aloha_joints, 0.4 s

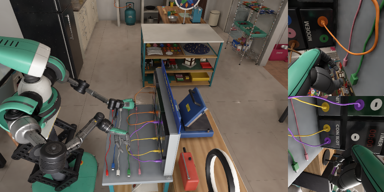R joints 96 49 -108 121 22 -90 47, 517 -233 944, 24 -72 -65, 96 29 3, 11, tips 15 28 125, 15 65 126, 6 43 74, -10 40 66, -21 39 60. L joints 32 29 -47 99 -22 -86 20, 547 254 828, 12 76 -64, -99 12 -4, 11, tips 15 -29 124, 15 -65 125, 6 -44 74, -10 -40 66, -22 -39 60. Torso joints 263. Base. Camera 568 -888 1840, 5 78 -62, 100 -5 2
[0.552, 0.513, -0.813, 1.720, -0.385, -1.497, 0.351, 0.11, 0.015, -0.029, 0.124, 0.015, -0.065, 0.125, 0.006, -0.044, 0.074, -0.010, -0.040, 0.066, -0.022, -0.039, 0.060, 1.673, 0.864, -1.887, 2.107, 0.386, -1.579, 0.826, 0.11, 0.015, 0.028, 0.125, 0.015, 0.065, 0.126, 0.006, 0.043, 0.074, -0.010, 0.040, 0.066, -0.021, 0.039, 0.060, 0.263, 0.000, 0.000, 0.000]

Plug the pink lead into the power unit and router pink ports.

[0.624, 0.428, -0.805, 1.565, -0.403, -1.489, 0.368, 0.11, 0.015, -0.029, 0.124, 0.015, -0.065, 0.126, 0.006, -0.044, 0.074, -0.010, -0.040, 0.065, -0.021, -0.039, 0.060, 1.506, 0.728, -1.906, 1.778, 0.322, -1.554, 0.972, 0.11, 0.015, 0.028, 0.125, 0.015, 0.065, 0.125, 0.006, 0.043, 0.074, -0.010, 0.040, 0.066, -0.021, 0.039, 0.059, 0.263, 0.000, 0.000, 0.000]
